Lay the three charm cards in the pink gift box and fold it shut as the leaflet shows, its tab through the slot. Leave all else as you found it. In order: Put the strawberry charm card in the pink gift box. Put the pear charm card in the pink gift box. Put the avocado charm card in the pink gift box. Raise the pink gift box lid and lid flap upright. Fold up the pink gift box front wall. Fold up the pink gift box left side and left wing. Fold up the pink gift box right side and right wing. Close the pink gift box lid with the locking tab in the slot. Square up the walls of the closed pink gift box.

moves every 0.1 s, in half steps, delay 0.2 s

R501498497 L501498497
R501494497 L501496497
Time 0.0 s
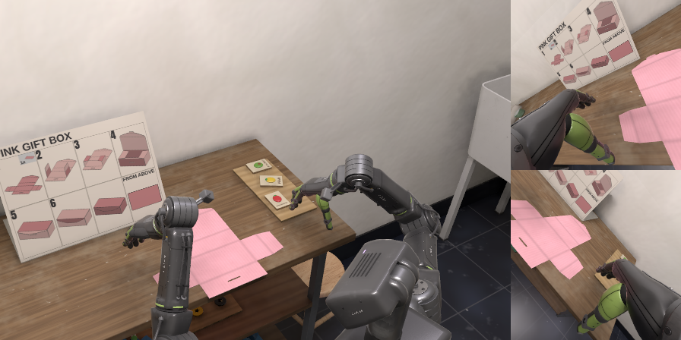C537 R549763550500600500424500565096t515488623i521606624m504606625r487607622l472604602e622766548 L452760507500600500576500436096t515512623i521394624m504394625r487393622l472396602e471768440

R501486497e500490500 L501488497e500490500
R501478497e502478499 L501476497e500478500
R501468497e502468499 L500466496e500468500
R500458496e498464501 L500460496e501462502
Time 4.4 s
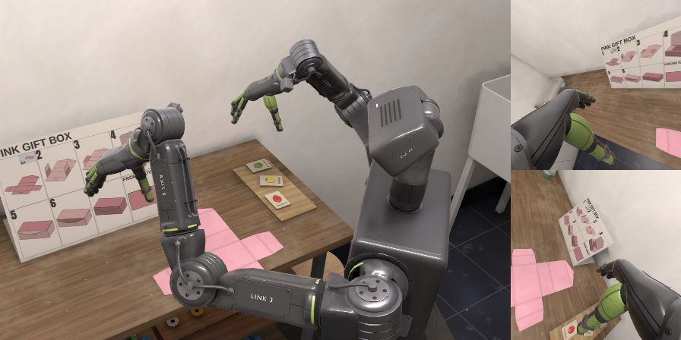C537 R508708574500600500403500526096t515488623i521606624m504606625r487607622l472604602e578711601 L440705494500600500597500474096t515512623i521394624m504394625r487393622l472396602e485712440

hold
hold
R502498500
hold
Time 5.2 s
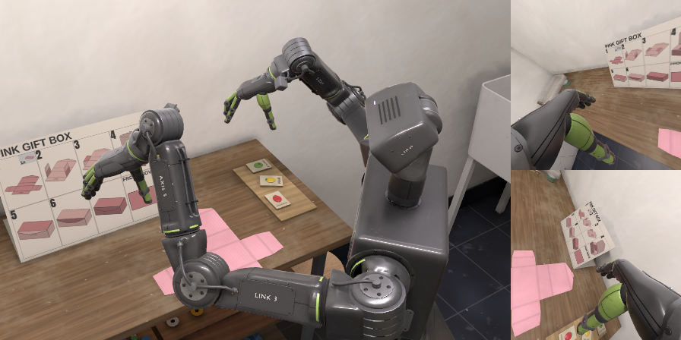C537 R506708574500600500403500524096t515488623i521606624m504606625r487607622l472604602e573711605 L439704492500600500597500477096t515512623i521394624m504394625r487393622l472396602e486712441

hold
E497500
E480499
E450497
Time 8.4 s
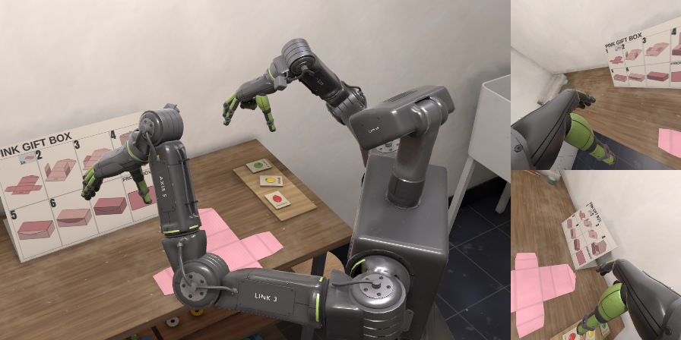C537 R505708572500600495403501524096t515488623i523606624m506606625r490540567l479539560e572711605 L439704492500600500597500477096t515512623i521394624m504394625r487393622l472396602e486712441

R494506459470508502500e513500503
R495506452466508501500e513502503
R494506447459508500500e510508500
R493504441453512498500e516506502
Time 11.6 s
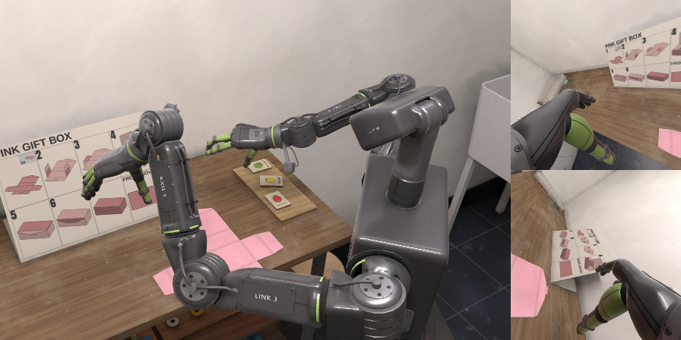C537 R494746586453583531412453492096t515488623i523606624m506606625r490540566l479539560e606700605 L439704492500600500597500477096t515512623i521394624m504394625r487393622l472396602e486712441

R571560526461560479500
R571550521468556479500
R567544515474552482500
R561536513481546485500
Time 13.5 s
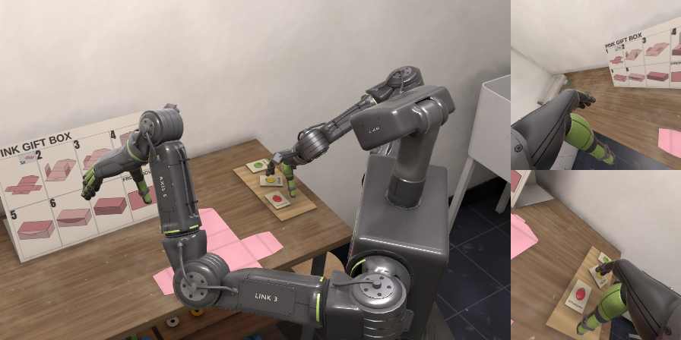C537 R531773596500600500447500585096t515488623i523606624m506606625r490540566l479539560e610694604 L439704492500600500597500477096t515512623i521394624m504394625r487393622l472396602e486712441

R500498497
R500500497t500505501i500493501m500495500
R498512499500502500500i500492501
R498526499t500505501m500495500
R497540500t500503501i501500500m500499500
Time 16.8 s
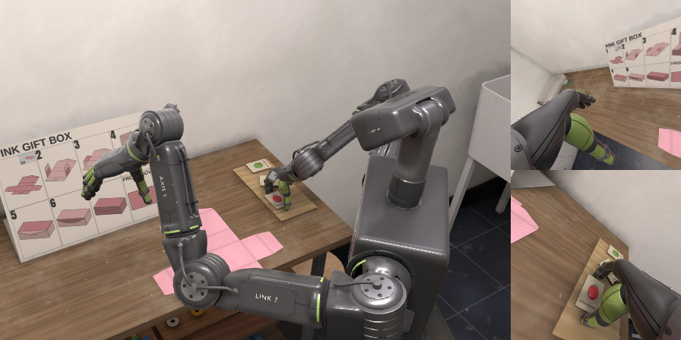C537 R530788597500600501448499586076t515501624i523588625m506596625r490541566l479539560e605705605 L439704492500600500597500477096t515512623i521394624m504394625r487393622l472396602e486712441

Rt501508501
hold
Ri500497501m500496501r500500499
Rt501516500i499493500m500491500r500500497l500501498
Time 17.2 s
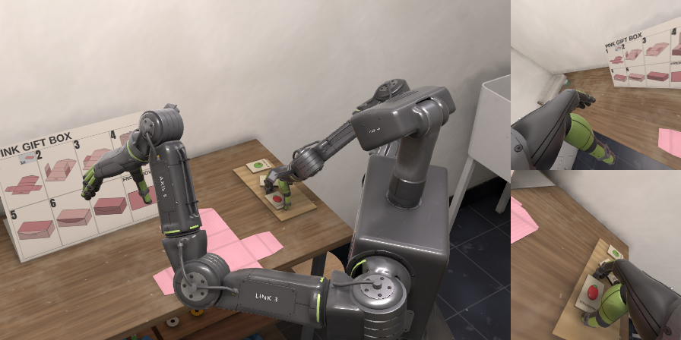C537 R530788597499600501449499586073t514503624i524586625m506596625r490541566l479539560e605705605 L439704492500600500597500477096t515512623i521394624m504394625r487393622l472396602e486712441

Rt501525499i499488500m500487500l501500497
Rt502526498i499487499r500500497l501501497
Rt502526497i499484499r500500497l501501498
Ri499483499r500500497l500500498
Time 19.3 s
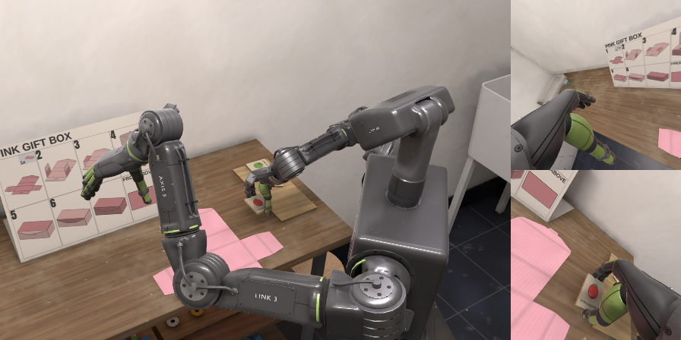C537 R515776577500600500448500586065t514508624i524587626m506588625r490543556l478542551e588726604 L439704492500600500597500477096t515512623i521394624m504394625r487393622l472396602e486712441

R435494412e388548444
R433494411500500500500e384504453
R433498411498500499500e387476456
R435504415e399476450
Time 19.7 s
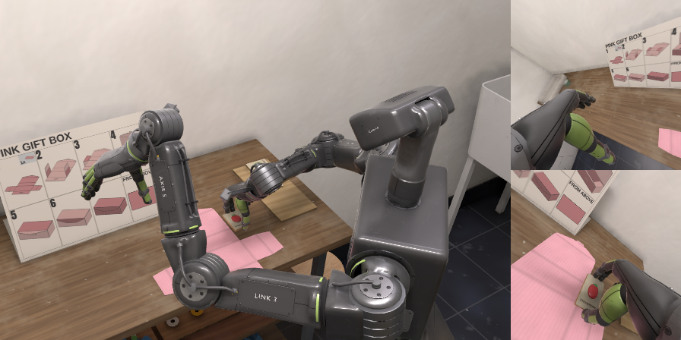C537 R498775555500600499448501585065t515508624i523587625m506588625r490543556l478542551e563741593 L439704492500600500597500477096t515512623i521394624m504394625r487393622l472396602e486712441

R440516418497498500500e411478444
R446524423e423474449
R461520443e443474459
R476512463e463476473
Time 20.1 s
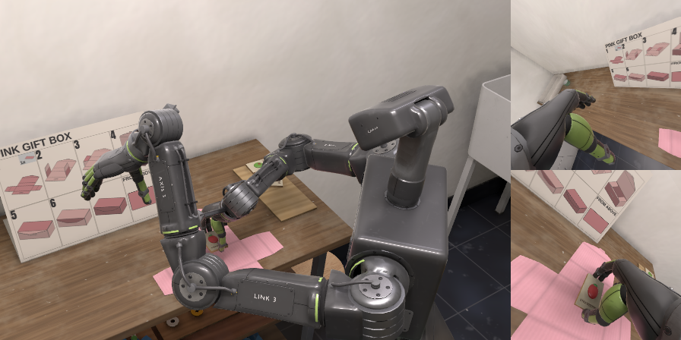C537 R483777537501600499447501585065t515508624i523587625m506588625r490543556l478542551e541736582 L439705492500600500597500477096t515512623i521394624m504394625r487393622l472396602e486712441

R489504481
hold
Rt501524498
hold
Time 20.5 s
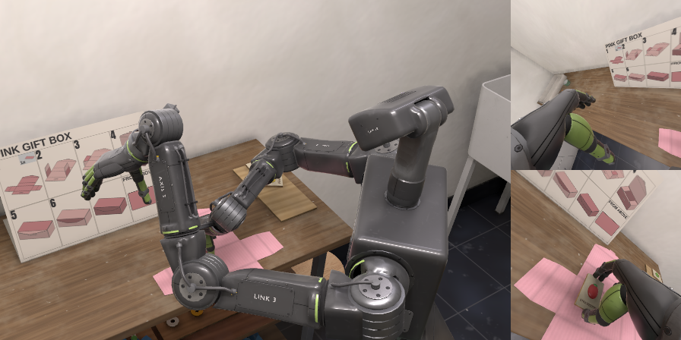C537 R478780530500600499447501585065t515508624i523587625m506588625r490543556l478542551e531731575 L439704492500600500597500477096t515512623i521394624m504394625r487393622l472396602e486712441

hold
hold
hold
R503498500
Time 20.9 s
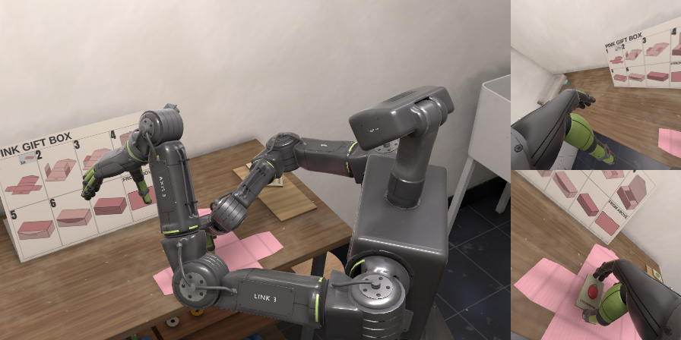C537 R478780530500600499447501585065t514508625i523586625m506588625r490543556l478542551e532731575 L439704492500600500597500477096t515512623i521394624m504394625r487393622l472396602e486712441

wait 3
R498508499500502500500
R497518500
R496524499503502500500
R496528499504504501500
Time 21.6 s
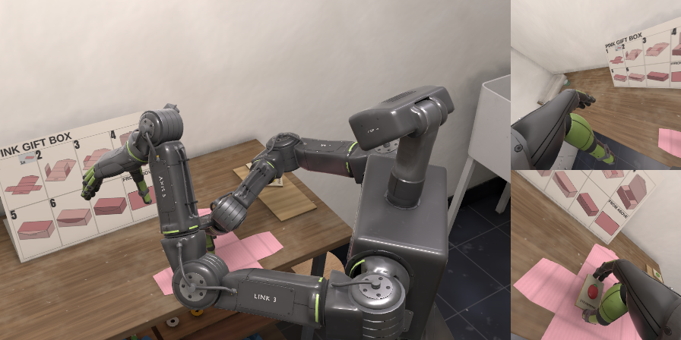C537 R478781530500600499448501585065t514508625i523586625m506588625r490543556l478542551e532732575 L439704492500600500597500477096t515512623i521394624m504394625r487393622l472396602e486712441

R498526499
R501522498t504524497i499482499
R501514498
R501508498
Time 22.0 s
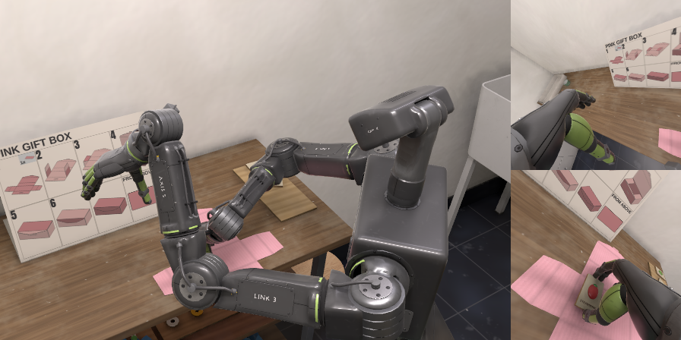C537 R477787531500600501450500586065t514508625i523586625m506588625r490543556l478542551e532735573 L439704492500600500597500477096t515512623i521394624m504394625r487393622l472396602e486712441

hold
hold
hold
R503508500t501512500i499491500m500497500
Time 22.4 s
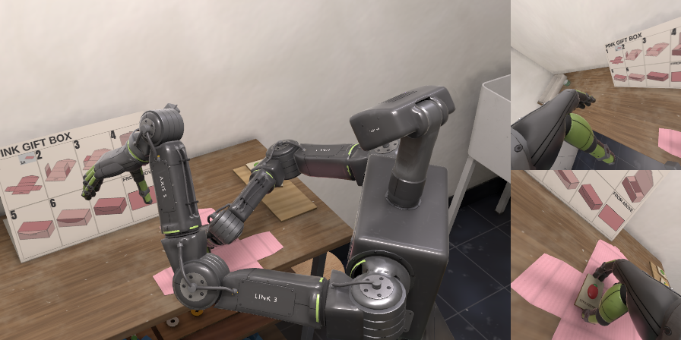C537 R477789530499600501450499586065t515508624i524587625m506588625r490543556l478542551e532736573 L439704492500600500597500477096t515512623i521394624m504394625r487393622l472396602e486712441

R503510500497498498500t500501500i500500501m500500501
Rt500498500i500502500m500502500
R503506500t500497500i500505500m500505500
R503492502t500490500i500511500m500511500r500499502l500499501
R505474509498498499500t500489500i500512500m501513501r500497503l500499503
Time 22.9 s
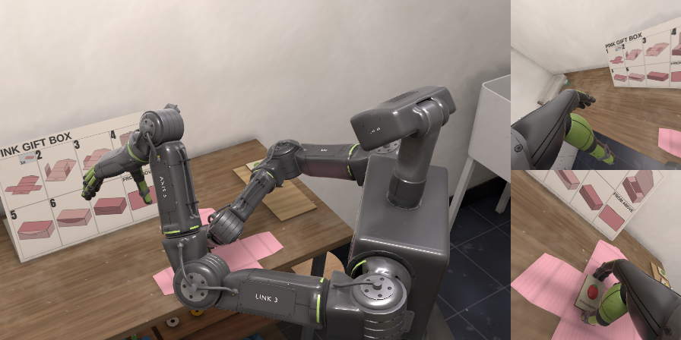C537 R477789530499600501449499586068t515505624i523587626m506589625r490543556l478542551e532736573 L439704492500600500597500477096t515512623i521394624m504394625r487393622l472396602e486712441

R516454528500492500500t500494499i500507499m501505500r500498506l500499503e516468538
R531446548500482500500i500501500m500499500r500499504l501499506
R544456573499474502500t500501500i500499500
R553470591499468502500r500500502l501499504
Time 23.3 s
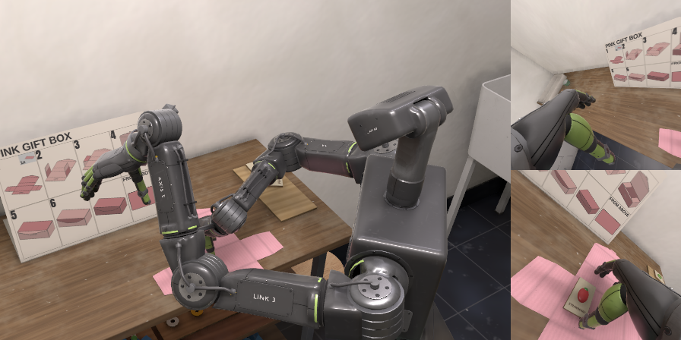C537 R479782535500600501445499583089t515495624i523599625m507600625r490540560l478540554e534732577 L439705492500600500597500477096t515512623i521394624m504394625r487393622l472396602e486712441

R555482598500464500500i500499500r500500502l500500502e619456588
R554488599500464500500r500500502l500500501e629448575
R555490598500464500500r500500502l500500501
R556492596500464500500r500500502
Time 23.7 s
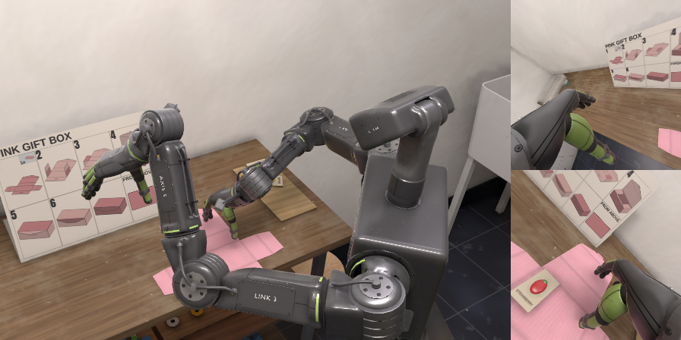C537 R490777556500600500426500567087t515496624i523598626m506598625r490540563l479539559e554723596 L439704492500600500597500477096t515512623i521394624m504394625r487393622l472396602e486712441

R557494599500464500500r500500502
R557496599500464500500
R554494599499464502500
R554496599499464502500
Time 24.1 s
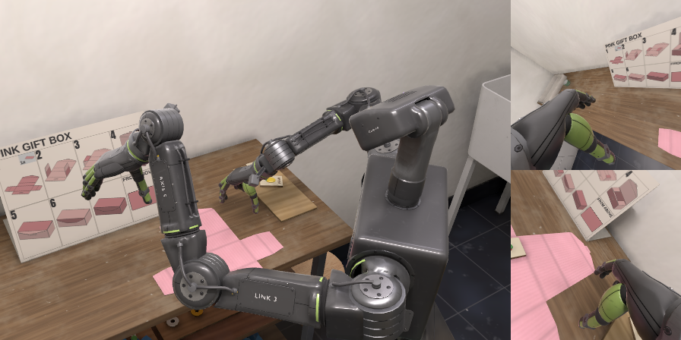C537 R502777578501600500410501544087t515496624i523597626m506598625r490540566l479539560e586712606 L439704492500600500597500477096t515512623i521394624m504394625r487393622l472396602e486712441

R552496592500466500500
R548494584502470501500
R543494581502470501500
R544496579500470500500
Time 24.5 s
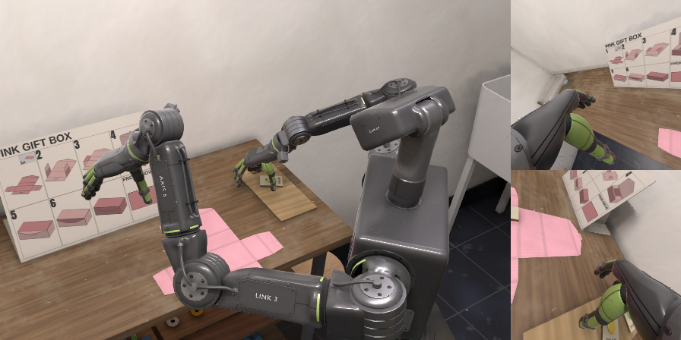C537 R514776600501600499402501520087t515496624i523597626m506598625r490540566l479539560e608703605 L439704492500600500597500477096t515512623i521394624m504394625r487393622l472396602e486712441

R539496572500474500500
R532496553500480500500
R522496533500484500500
R510496513
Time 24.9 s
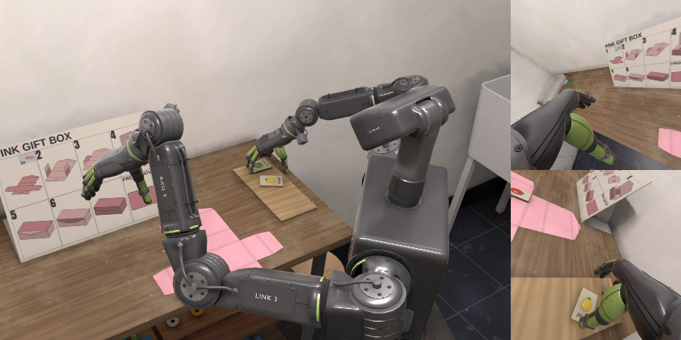C537 R522776616501600499400501502087t515496624i523597626m506598625r490540566l479539560e615700602 L439704492500600500597500477096t515512623i521394624m504394625r487393622l472396602e486712441

hold
R501498496
hold
R502502497
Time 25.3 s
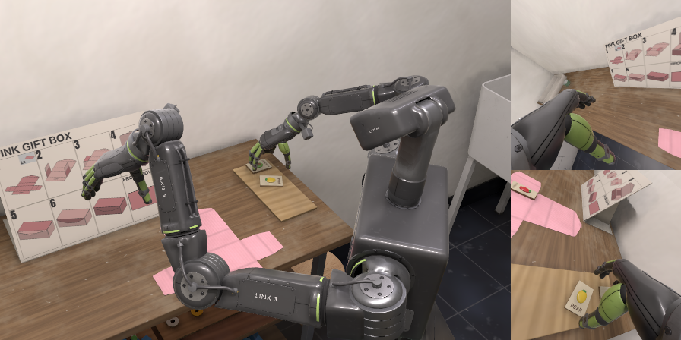C537 R524776621501600499400501495087t515496624i523597626m506598625r490540566l479539560e615700602 L439704492500600500597500477096t515512623i521394624m504394625r487393622l472396602e486712441

R505510497502500501500
R505520497
R507530495500502503500
R505534494
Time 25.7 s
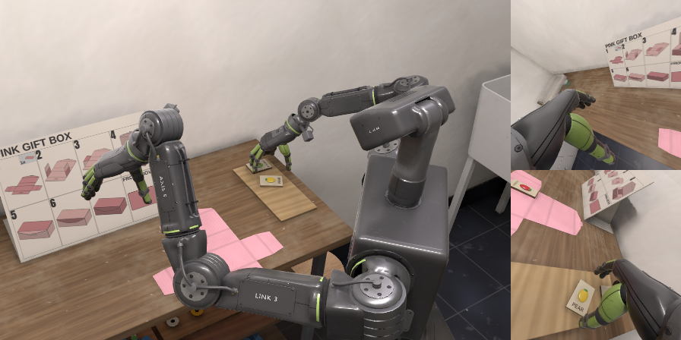C537 R525778621500600500400500495087t515496624i523597626m506598625r490540566l479539560e615700602 L439704492500600500597500477096t515512623i521394624m504394625r487393622l472396602e486712441

R504532495502500501500
R502528497
R502520497
R500510497
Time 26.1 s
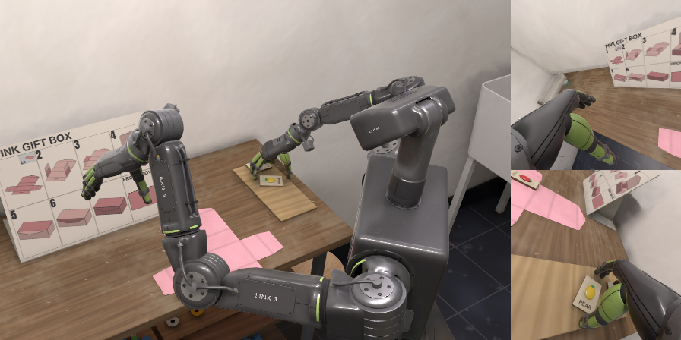C537 R526786620499600500400499495087t515496624i523597626m506598625r490540566l479539560e614701603 L439704492500600500597500477096t515512623i521394624m504394625r487393622l472396602e486712441

R500504497
hold
hold
hold
hold
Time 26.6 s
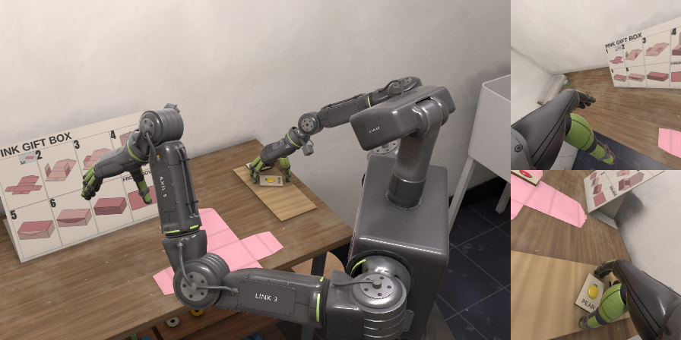C537 R525788620499600500400499495087t515496624i523597626m506597625r490540566l479539560e612702603 L439704492500600500597500477096t515512623i521394624m504394625r487393622l472396602e486712441

R502502497
R502504497m501500501
R502506497
Rt501501500
hold
R502506497
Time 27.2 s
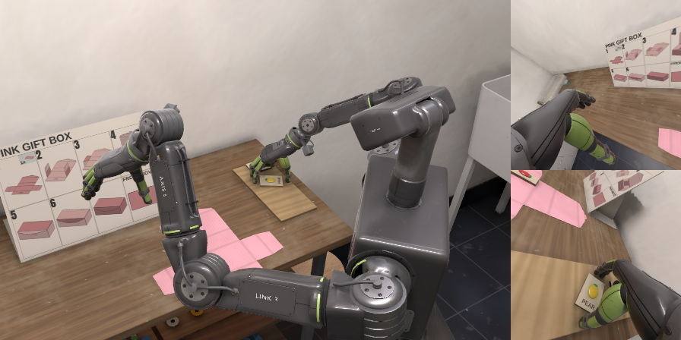C537 R525788620498600500400498495087t515496624i523597626m506597625r490540566l479539560e612702603 L439704492500600500597500477096t515512623i521394624m504394625r487393622l472396602e486712441

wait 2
Rt500506500i500496500m500495500
hold
Rt500507500i500496500
Rt500508501i500496500m500494501
Rt500508501i500496500
Ri500496500
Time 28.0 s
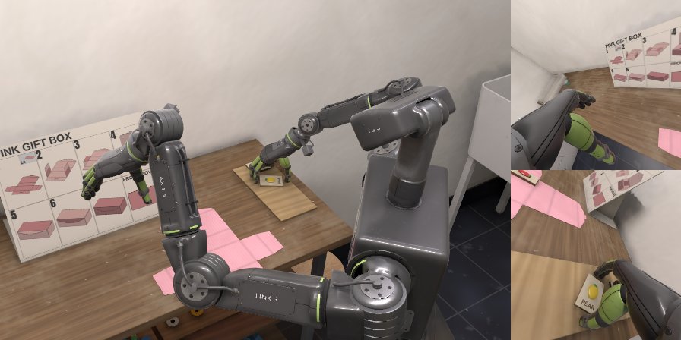C537 R525788620498600500400498495081t515498624i523593626m507596625r490540566l479539560e612702603 L439704492500600500597500477096t515512623i521394624m504394625r487393622l472396602e486712441

Ri500496500m500499500
Rt500506500i500496500
Ri500496500
Rt500506500i500496500
Rt500506500i500495500
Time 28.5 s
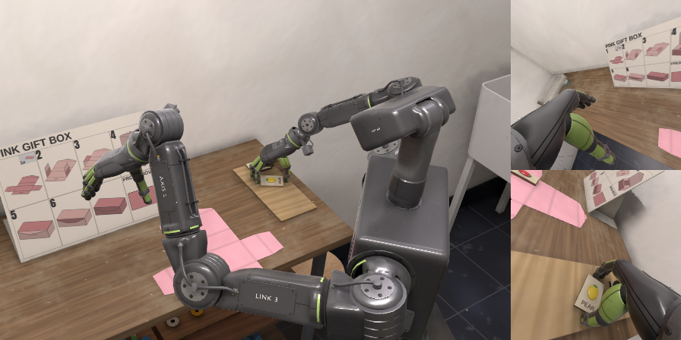C537 R525788620499600500400499495074t515502624i523587625m507596625r490540566l479539560e612702603 L439704492500600500597500477096t515512623i521394624m504394625r487393622l472396602e486712441

Rt500507500
Rt500504501i500499500m500498501
Rt501513501i500495500m499493501r500500498l500500498
Rt501522500i499490500m499489500r500500497
Rt502527498i499488499m499487499r500500497l501500497
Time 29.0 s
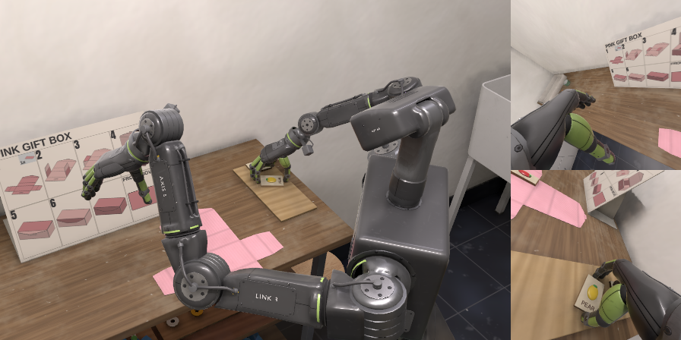C537 R525788620499600500400499495073t515503624i524586625m507595625r490540566l479539560e612702603 L439704492500600500597500477096t515512623i521394624m504394625r487393622l472396602e486712441

Rm500491500r500500497
Rt502526497i499484499r500500497l501501498
Rt502526497i499483499m500495500r500500497l501500498
Rr500500497l500500498
